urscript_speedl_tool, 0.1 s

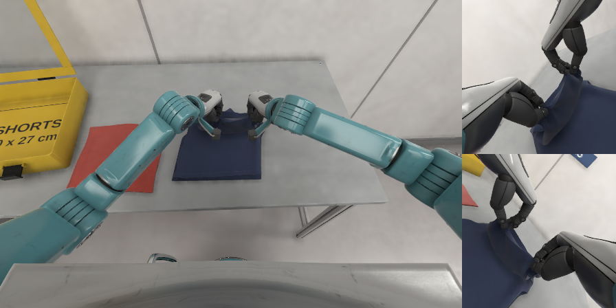R 71 482 432, -7 97 24, -30 -25 92, 0, tips 19 45 122, 21 57 126, 5 49 122. L -48 482 434, 8 97 23, -35 24 -91, 0, tips 20 -45 122, 22 -56 126, 5 -52 124. Base. Head 0 58. Camera 603, 0 85 53, 100 0 0

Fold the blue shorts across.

speedl(in_tool([0.023, -0.048, 0.005, -0.14, 0.05, 0.01]), a=5) # right
rq_move(255) # right
set_thumb([0.000, 0.000, 0.000]) # right
set_index([0.000, 0.000, 0.000]) # right
set_middle([0.000, 0.000, 0.000]) # right
speedl(in_tool([0.014, 0.049, 0.005, 0.18, 0.03, -0.01]), a=5) # left
rq_move(255) # left
set_thumb([0.000, 0.000, 0.000]) # left
set_index([0.000, 0.000, 0.000]) # left
set_middle([0.000, 0.000, 0.000]) # left
set_base([0.000, 0.000, 0.00])
set_head([0.00, 0.00])
